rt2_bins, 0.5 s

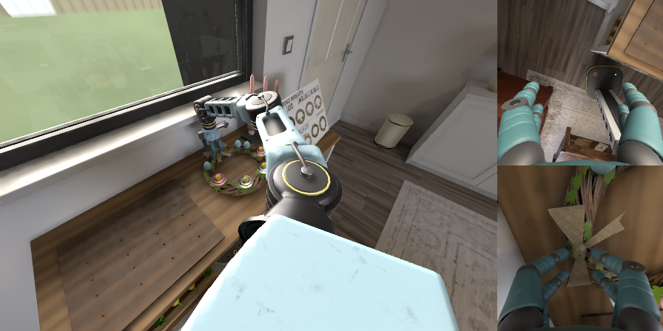R 479 -582 59, 0 0 -100, -87 49 0, 29, tips 18 -23 131, 19 22 130, -19 26 131, -19 -25 131. L 345 305 283, 0 0 -100, 0 -100 0, 112, tips 19 66 131, 19 -66 131, -19 -66 131, -19 66 131. Base. Head -67 45. Camera 85 -75 586, 27 -65 -71, -92 -39 0

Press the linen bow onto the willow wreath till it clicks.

0 127 129 203 128 128 128 118 128 126 128 128 129 129 128 128 128 128 128 128 128 128 128 128 128 128 0 128 128 128 128 128 128 128 128 128 128 128 128 128 128 128 128 128
